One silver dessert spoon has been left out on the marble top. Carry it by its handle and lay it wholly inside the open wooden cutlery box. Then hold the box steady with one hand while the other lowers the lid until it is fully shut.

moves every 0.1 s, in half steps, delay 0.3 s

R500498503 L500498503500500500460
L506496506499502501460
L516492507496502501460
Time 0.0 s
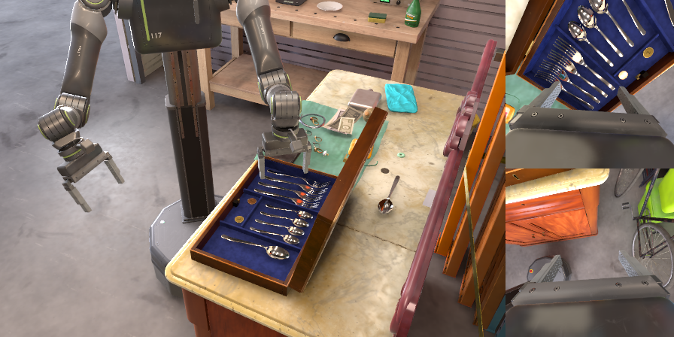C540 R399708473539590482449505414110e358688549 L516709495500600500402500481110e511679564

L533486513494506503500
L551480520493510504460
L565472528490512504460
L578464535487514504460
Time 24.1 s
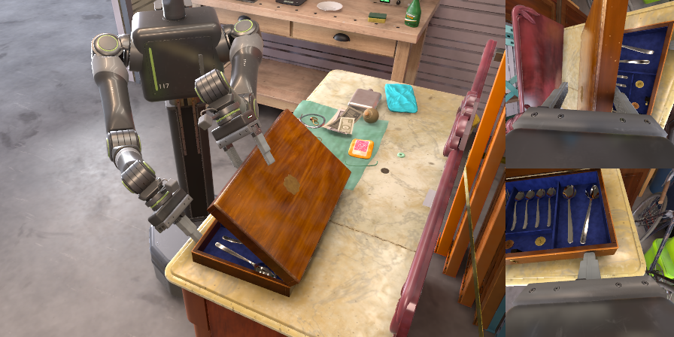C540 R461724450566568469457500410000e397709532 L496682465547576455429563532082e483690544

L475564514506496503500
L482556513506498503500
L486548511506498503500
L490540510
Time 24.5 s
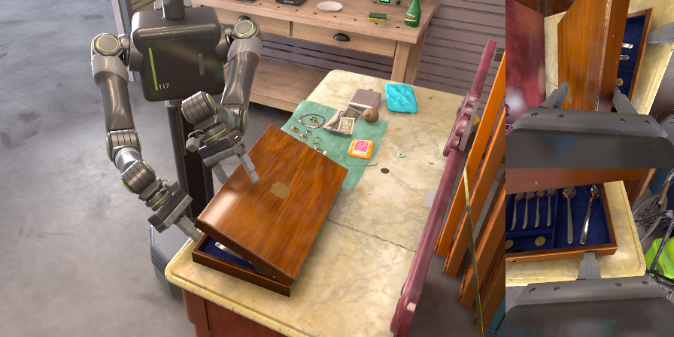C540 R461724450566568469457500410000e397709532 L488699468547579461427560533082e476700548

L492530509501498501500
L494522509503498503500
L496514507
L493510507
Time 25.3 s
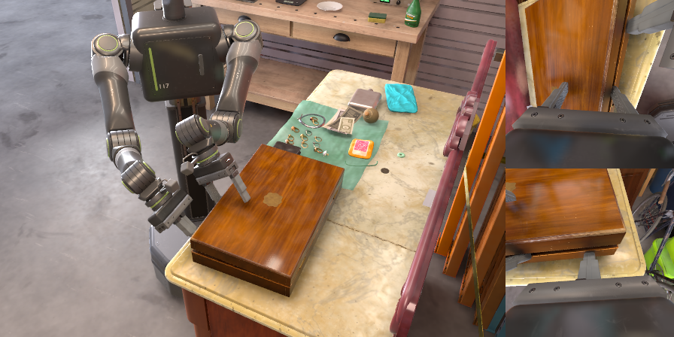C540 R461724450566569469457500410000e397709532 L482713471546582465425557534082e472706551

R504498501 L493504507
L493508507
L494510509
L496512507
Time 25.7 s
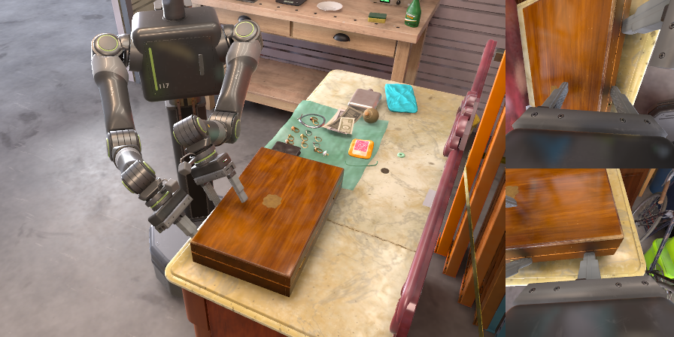C540 R461724450566569469457500410000e397708532 L481714471546582465425557534082e471707552

L499512504
L501512504
L501510504
hold
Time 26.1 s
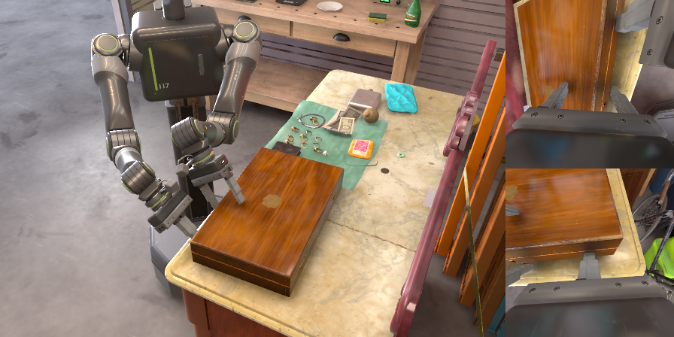C540 R461725450566569469457500410000e397708532 L479716472546582465425557534082e470708553

L503510503
hold
hold
R501498504 L501506504503500503500
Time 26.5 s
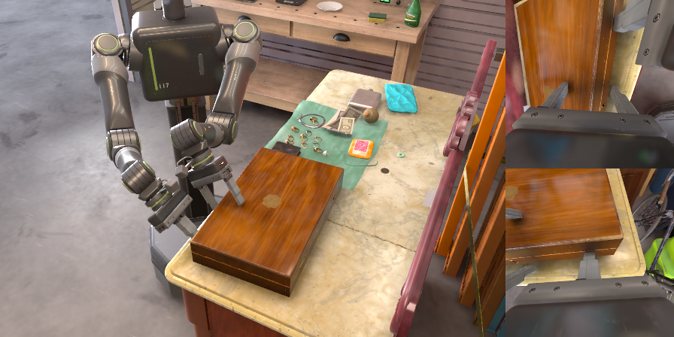C540 R461724450566569469457500410000e397708532 L479717472547581464426558534082e469709554

R493496507 L497500506
R476492507 L492484509
R458486509500500500540 L486466511
R438476509499500499540 L479444513
R425472505499500499540 L476434513
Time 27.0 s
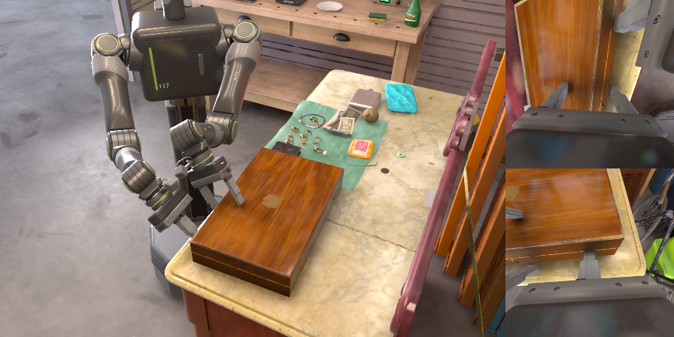C540 R460724450566568469457500410000e396710532 L479717472547581465426557534082e469708553

R428472499500500500540 L477434514
R438474497500500500540 L482444513
R456480499500500500540 L489460509
R475488503500500500540 L496474507
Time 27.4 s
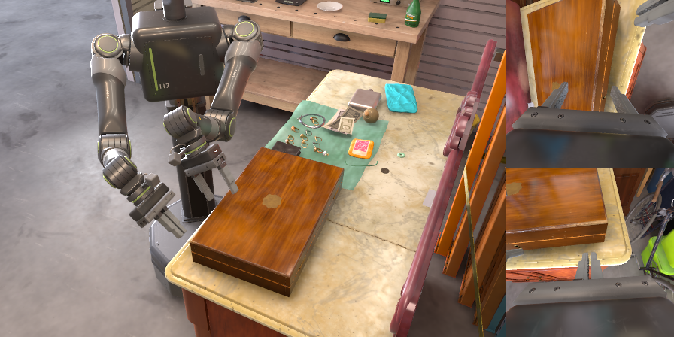C540 R446719451566568468457500410018e385712531 L474705475546582465425557534082e467701551

R492492503 L501488504
hold
L501498504
L501498504
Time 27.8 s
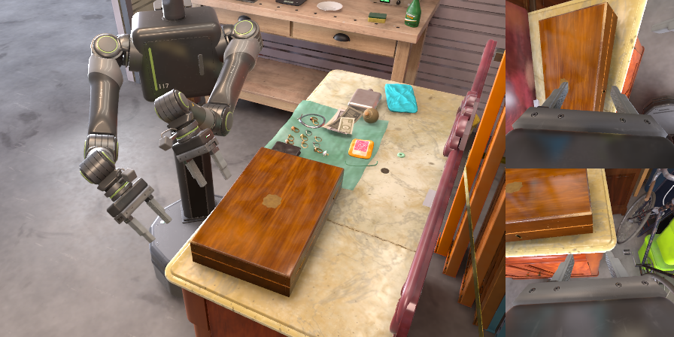C540 R437716450566568468457500410075e380711530 L471697476546582465425557534082e466697549

hold
hold
R501496507 L501500501
hold
L501498501
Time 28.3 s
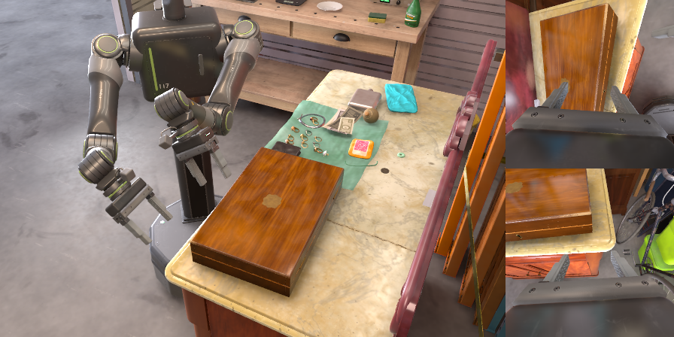C540 R437716450566568468457500410079e380711530 L471697476546582465425557534082e466697549

hold
hold
hold
hold
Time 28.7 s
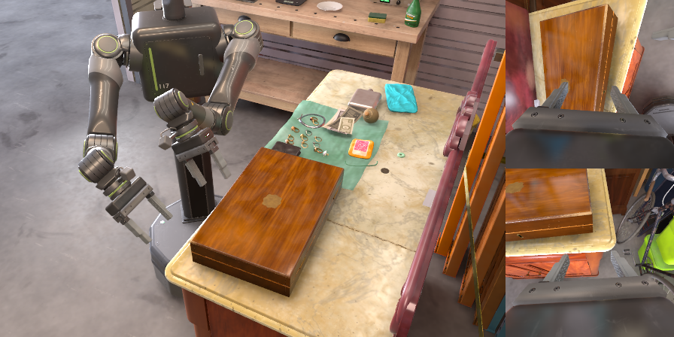C540 R437716450566568468457500410079e380711530 L471697475546582465425557534082e466697549

hold
hold
hold
hold
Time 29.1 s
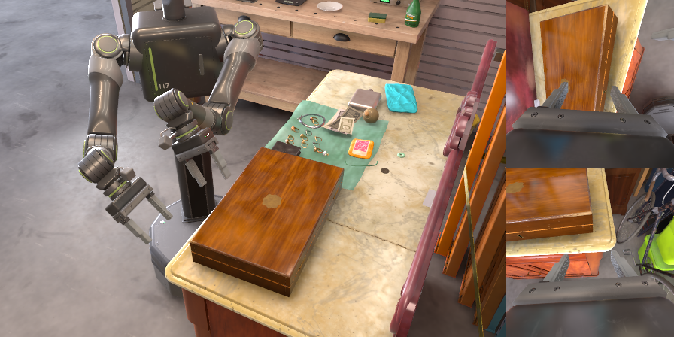C540 R437716450566568468457500410079e380711530 L471697475546582465425557534082e466697549

hold
hold
hold
hold
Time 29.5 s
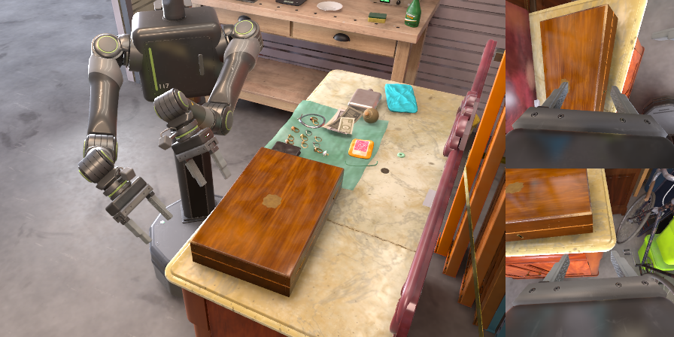C540 R437716450566568468457500410079e380711530 L471697475546582465425557534082e466697549

done
